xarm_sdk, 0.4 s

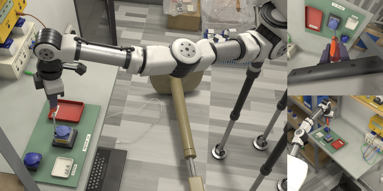R 971 0 260, 16 -2 -99, -11 99 -4, 22. Base. Camera 883 662 1066, -18 -59 -79, -96 29 0
arm.set_servo_cartesian([970.5, 0.5, 260.4, -177.8, 9.3, -173.1])
arm.set_gripper_position(172)
base.move(0.0, 0.0, 0.0)

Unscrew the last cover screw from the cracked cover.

arm.set_servo_cartesian([969.4, -0.9, 260.2, -185.7, 7.6, -225.7])
arm.set_gripper_position(0)
